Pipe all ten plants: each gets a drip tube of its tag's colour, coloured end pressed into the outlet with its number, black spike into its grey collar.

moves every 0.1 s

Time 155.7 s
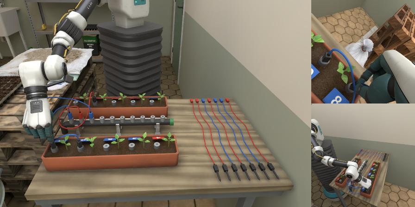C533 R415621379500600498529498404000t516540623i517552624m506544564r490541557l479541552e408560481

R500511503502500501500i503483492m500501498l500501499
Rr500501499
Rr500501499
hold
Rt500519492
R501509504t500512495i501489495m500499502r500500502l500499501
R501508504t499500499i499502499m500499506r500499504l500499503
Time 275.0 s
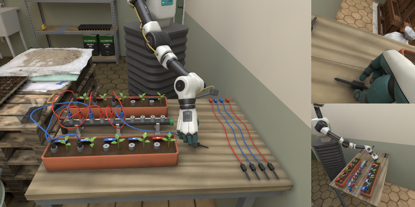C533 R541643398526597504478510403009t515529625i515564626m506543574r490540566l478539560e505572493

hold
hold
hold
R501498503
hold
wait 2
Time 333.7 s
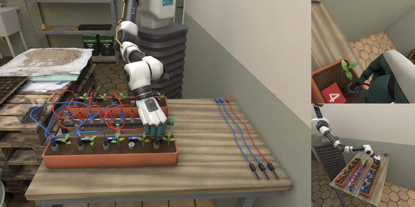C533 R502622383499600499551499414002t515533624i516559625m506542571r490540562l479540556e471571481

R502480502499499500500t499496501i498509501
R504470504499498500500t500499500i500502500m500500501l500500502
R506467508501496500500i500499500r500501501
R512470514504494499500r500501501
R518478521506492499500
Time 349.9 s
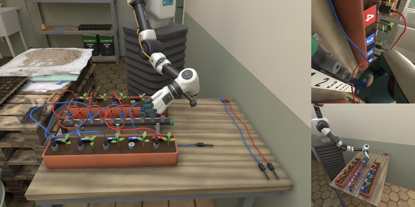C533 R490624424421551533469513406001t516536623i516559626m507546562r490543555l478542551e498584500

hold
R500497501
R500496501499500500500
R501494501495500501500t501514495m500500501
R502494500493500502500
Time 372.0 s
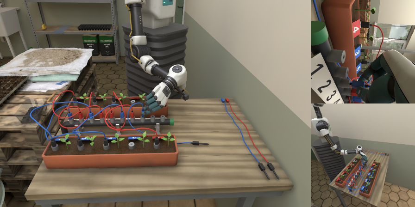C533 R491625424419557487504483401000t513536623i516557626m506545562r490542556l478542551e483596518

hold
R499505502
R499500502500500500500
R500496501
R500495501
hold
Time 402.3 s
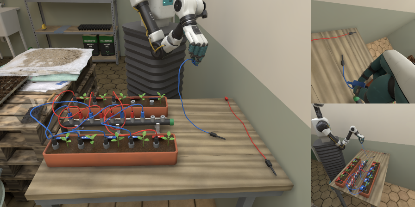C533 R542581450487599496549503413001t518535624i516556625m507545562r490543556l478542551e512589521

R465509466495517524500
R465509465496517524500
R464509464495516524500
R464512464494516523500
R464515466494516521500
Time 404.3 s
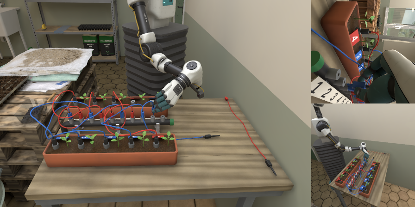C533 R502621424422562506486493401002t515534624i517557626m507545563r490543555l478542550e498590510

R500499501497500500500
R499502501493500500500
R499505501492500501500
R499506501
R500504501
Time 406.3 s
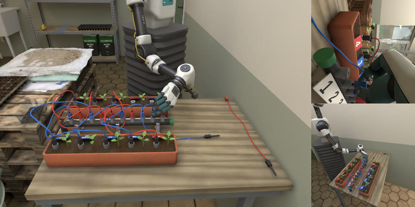C533 R501626424422562487503484401000t514537623i516558626m507545563r490543555l478542550e491595518

R499503502501500499500t504516494i503483493
R499499502501500498500t500499500i500499500
R499497501502499493500t500497500i500502500
R497496501503497487500t500496500i500503500
R496495501505495480500t501497500
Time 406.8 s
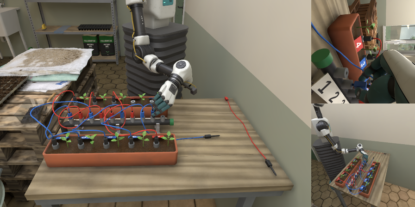C533 R501626424432572488504487401005t514533624i516561626m507545563r490543555l478542550e488595519

R495494501506494476500t500498500
R494492500507494473500t500499500i499502500m500500501r500499501l500500501
R494490500507494472500m500498504r500498504l501498503
R495488500507494472500t501499501m500497506r500497505l500499504
R495488500507493473500m500499505r500499506l501498506
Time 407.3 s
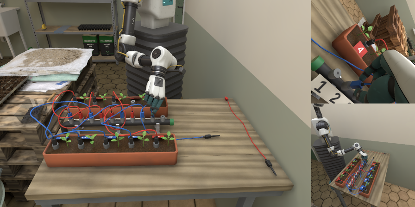C533 R500623424474596493511495401007t515531624i515564626m507543567r490541559l478540554e465594515

R496488500507494476500i500499500m500500503r500499504l501499505
R497490500507495479500i500499499m500500502l501500503
R498493501505497485500m499500502r500500502l501500502
R500496501m499500502r500500502l500500502
Rm500500502r500500502
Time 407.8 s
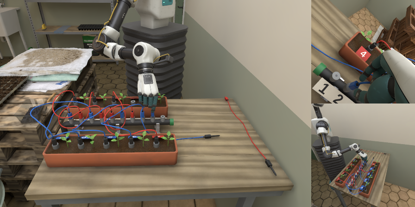C533 R499620424500600500517500401007t515531625i515563625m506543571r490540564l479539559e441582508

Rm500500502r500500502l500500501
Rm500500502
Rm500500502
hold
R500499499m500501502
hold
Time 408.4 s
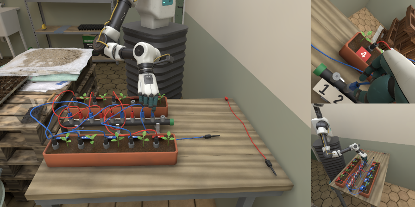C533 R499620423500600500517500401007t515531625i515563625m507543574r490540566l479539559e441582508

hold
R501499501
hold
Rt500505500i500496500
R501499501500503500500
R501498501500506500500t500505500i501496500
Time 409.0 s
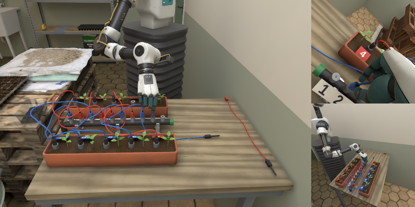C533 R499620423500600500514500401002t515535625i516560625m506544574r490540566l479539559e442582508

R501498500500507500500t500504500i501496500
R500499500500506500500t500504499i500496499m500500499
Rt501515495i502486495m500500497r500500498l500500498
R501500501t500506498i500495498m500500499r499500500l501500500
R501501501t502516494i503485494m500500498r500500498l500500498
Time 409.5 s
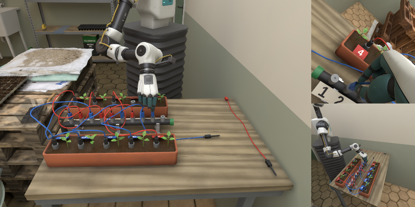C533 R499620423500600500507500400000t516539624i516555624m506544573r490540565l479539559e445584509

R501502501t503527487i505475487m500500497r500500497l501500497
R501505502t504531484i506471484
R501507502m500500497r500500497
R501510502t503529485i505473485m500500497r500500497l501501498
R500513503t503528486i505474486m500500497l500501498
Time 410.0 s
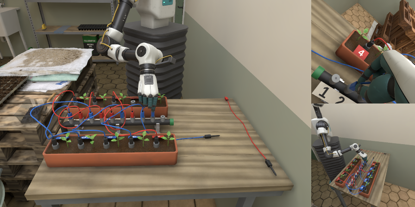C533 R499621423500600498508498400000t516541623i517555624m507544568r490540560l479540555e445585509

R499516503t503527487i505475487m500500497r500501497l500500498
R498518503t503526488i505475488m500500497l500500498
R498519503t503525488i505476488m500500497r500501498l500501498
R498517503i505477489m500500497
Rt502524489i504478489m500501498r499501498l500501499
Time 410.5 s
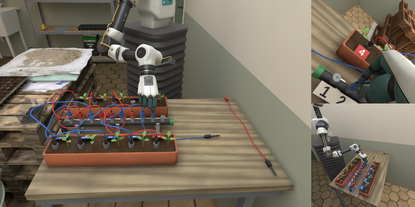C533 R499622424501600497508497400000t516540623i516554624m507545564r490541557l478541552e445585510

Rt502523490i504478490l500501499
Rr500501499
Rt502524489r500502499
hold
Rt502523490i504479490
R499516503t501516494i502486494m500500502r500499502l500499501
R499514503t500501499i500499499m500500504r500498506l500499503
R499511502502501501500t499491501i499508501m500497508r500496507l501498507
R499507501501500501500t499489501i499510501m500499508r500498507l501499504
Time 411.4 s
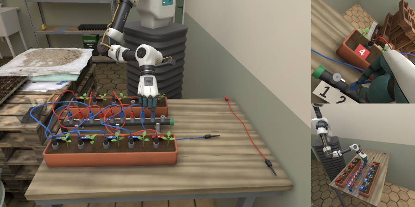C533 R499622424500600498507498400000t516537623i517555623m507543569r490540562l478540556e446585510

R499500501500500500500t499488501i498511502
R500491501t499491501i498511503m499501504r500501503l500500502
R502478501499500500500t500498500i499503501m499500503r500500502
R504472501499500500500t500502500i500499500
R508470500499500498500i501497499l500500501
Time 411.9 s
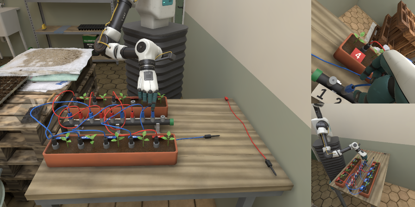C533 R500615423501600497507497400011t515529624i515566626m506544575r490540566l478540558e443583508

R514471497500500496500
R524477494501500493500i500498500
R533485491501499489500m500500499l501499501
R541493489502499486500
R546498488502498485500
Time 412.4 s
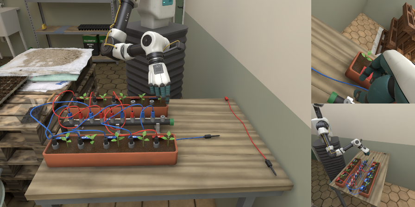C533 R515607419519598499508498400009t515530624i515564626m506544574r490540566l479539560e452584503

R549501488502497484500
R547505488501497485500
R546510488501498485500
R545515489501498486500
R540522490502498486500
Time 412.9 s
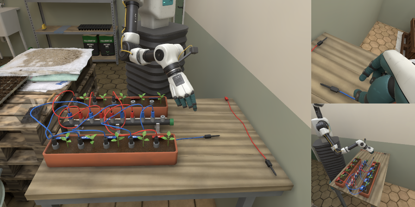C533 R541612413543590504512499401009t515530624i515563626m506544574r490540566l479539560e472588502

R533529491502498487500
R523538494501499488500
R514544497501501489500
R505545499501502491500
R501542500501502492500
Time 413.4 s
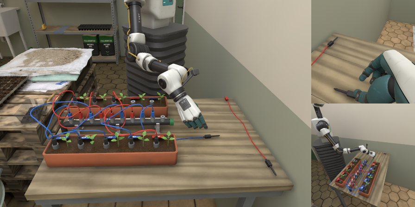C533 R550632410560580507513500401009t515530624i515563626m506544574r490540566l479539560e481589503

R500531501501501495500
R500520502500501497500
R500508501
hold
R499498501500500500500
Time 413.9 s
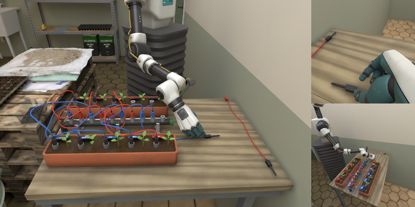C533 R551640410563577507512500401009t515530624i515563626m506544574r490540566l479539560e483589503

hold
hold
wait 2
R501497502
R501497503
hold
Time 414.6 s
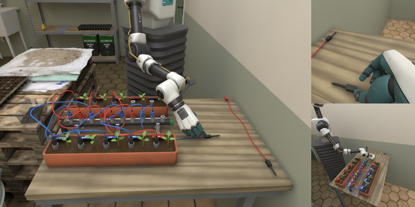C533 R551640411563577507512500401009t515530624i515563626m506544574r490540566l479539560e483589504

hold
hold
R503503501500500499500
R507508502501499498500
R510511503501499497500
R511511502
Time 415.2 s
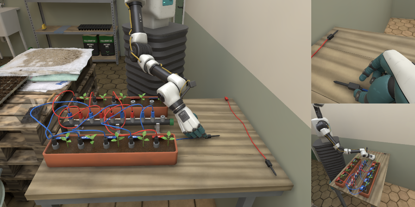C533 R553643411565575509513500401009t515530624i515563626m506544574r490540566l479539560e485589503

R509510502500500499500
R508506502
hold
hold
hold
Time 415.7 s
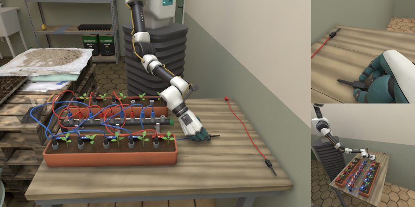C533 R556646411566575509513500401008t515530624i515564626m506544574r490540566l479539560e489588502

Rt500504500i501494500
hold
Rt500505500i501493500
Rt499505500i500493500
Rt500506498i501492497
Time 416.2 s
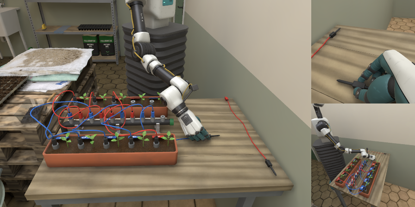C533 R556646411566575509513500401003t516533625i516558627m506544574r490540566l479539560e489588502

Rt501518493i503481491m500500498r500501498l500501498
Rt503530486i506471483m500500497r500500497l500500497
Rt503533484i506469483
Rm500500497r500500497l501500497
Rt502529487i505473486m500500497r500500497
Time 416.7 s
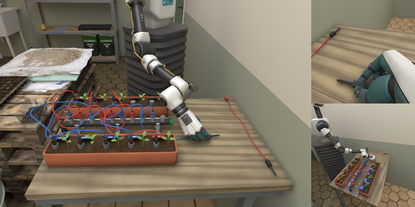C533 R556647412566575509513501401000t516535624i517556625m506544570r490540562l479539556e489588502

Rt501521492i504479491m500500497r500500497l501501498
R500497501t500514495i502485494m500500497r500500497l500500498
R500494501t500516494i503484493m500500497l500500498
R500488501t501515495i503485494m500500497r500501497l500500498
R500480501500500501500m500500497l500501498
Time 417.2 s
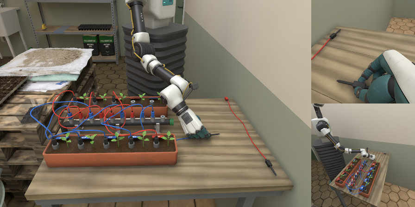C533 R556644411566575509512501401001t515534624i516557625m506544566r491540558l479540553e488588502

R500471502500499504500m500500497
R500462503500499507500r499501499
R498456504500500511500t501517494i502483493m500501498l500501499
R493456507501501515500t502520493i503480492r500501499
R487457511501502518500t503523491i504477490r500501499l500501499
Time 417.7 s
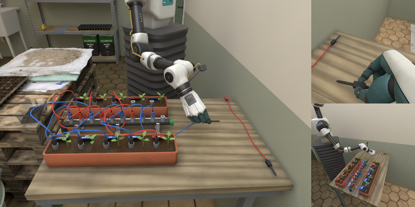C533 R553625413551586509512503401001t515535624i517557626m506545563r490541557l478541551e486589504

R480461516501503521500t503526489i505474487
R473465521500505522500t504529487i505471485r500502499
R469469523500505522500t504532485i506469483
R467471525500505521500t505532485
R466472525499505520500
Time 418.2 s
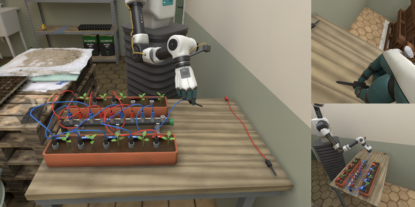C533 R537609423517598505501505400001t515535624i516556625m506545563r490543556l478542551e487591507

R465473526498506520500
R465474526498505520500
R465476526499505520500
R463480526499505520500
R462485528498505521500
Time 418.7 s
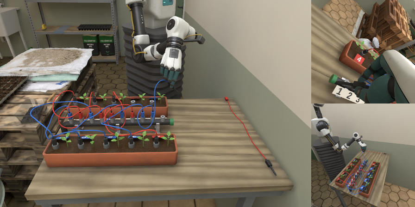C533 R516598436484599500489499401001t515535624i516556625m506545563r490543556l478542551e488593513

R460490529498504521500
R459493529498504522500
R459496529499504523500
R459498528499505524500
R462499526499505523500
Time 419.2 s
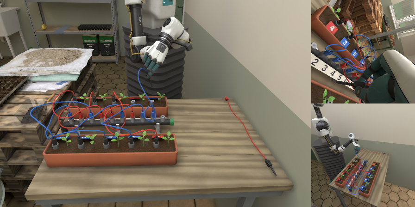C533 R494595450448585500483489402001t515535624i516556625m506545563r490543556l478542551e483597524

R467500523499504521500
R474501518500504517500
R483501511500503512500t505525490i505475488
R491500506500502508500t504517494i503483493m500500499r499500499
R497499503t504514495i503485494
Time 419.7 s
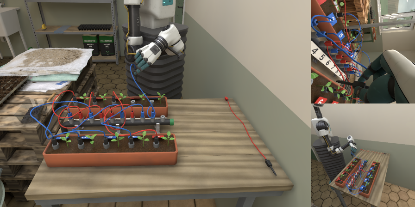C533 R482595456430571502481484403001t516535624i517557626m506545562r490543555l478542551e476599532

hold
Rt502515495
hold
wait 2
R501499500
hold
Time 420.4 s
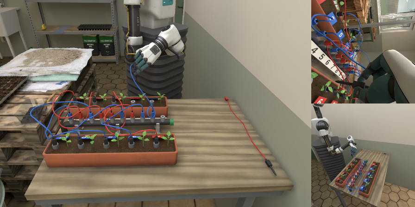C533 R482595456430571502481484403002t516534624i518557626m506545562r490543555l478542551e476599532

R501499500
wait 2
B500500502
B500500511
B500500528
B500500544
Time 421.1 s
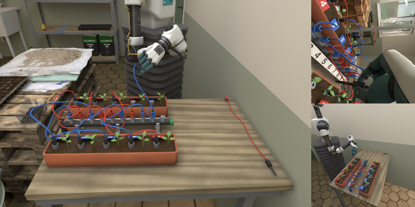C533 R489595455430571498486484402002t516534624i518557626m506545562r490543555l478542551e478599531

R502499500 B500500552
Rt503515495i501485494m500500501r500500501 B500500548
B500500535
hold
hold
